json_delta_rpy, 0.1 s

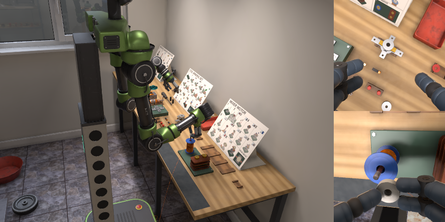R 450 -39 162, -4 13 -99, 12 -98 -14, 16, tips 0 -17 130, 12 15 131, -12 16 131. L 475 366 285, 40 13 -91, 41 -91 6, 64, tips 0 41 145, 12 -40 147, -12 -40 146. Base. Camera -198 -1322 1074, 31 83 -47, 94 -34 3

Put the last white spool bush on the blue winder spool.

{"right": {"position": {"x": 0.5, "y": 1.5, "z": -4.4}, "rotation": {"roll": 0.1, "pitch": 0.1, "yaw": 0.4}, "grip": 0.01}, "left": {"grip": 0.51}}
